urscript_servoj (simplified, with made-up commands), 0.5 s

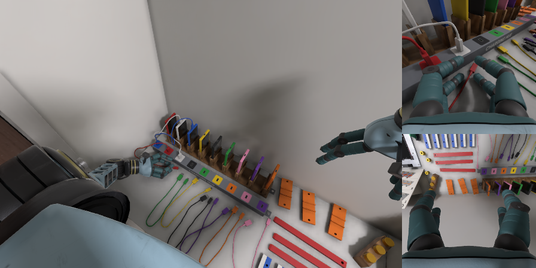R joints 94 36 -80 102 -84 101 157, 453 -109 427, 0 0 -100, 0 100 0, 112, tips 19 -66 131, 19 66 131, -19 66 131, -19 -66 131. L joints -2 32 4 33 131 -69 -42, 386 405 27, 73 -58 -35, -62 -78 0, 17, tips 19 17 131, 19 -17 131, -19 -17 131, -19 17 131. Torso joints 878. Base. Camera 116 45 773, 52 36 -78, 57 -82 0
right: servoj([1.6407, 0.6223, -1.4036, 1.7774, -1.4724, 1.7628, 2.7400])
right: rq_move(0)
right: set_thumb([0.019, -0.066, 0.131])
right: set_index([0.019, 0.066, 0.131])
right: set_middle([-0.019, 0.066, 0.131])
right: set_ring([-0.019, -0.066, 0.131])
left: servoj([-0.0397, 0.5589, 0.0619, 0.5791, 2.2837, -1.2084, -0.7402])
left: rq_move(215)
left: set_thumb([0.019, 0.017, 0.131])
left: set_index([0.019, -0.017, 0.131])
left: set_middle([-0.019, -0.017, 0.131])
left: set_ring([-0.019, 0.017, 0.131])
set_torso([0.878])
set_base([0.000, 0.000, 0.0000])

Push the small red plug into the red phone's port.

right: servoj([1.6408, 0.6209, -1.4038, 1.7750, -1.4725, 1.7631, 2.7392])
left: servoj([-0.0285, 0.5578, 0.0596, 0.5615, 2.2815, -1.2142, -0.7462])
left: rq_move(216)
left: set_middle([-0.019, -0.018, 0.131])
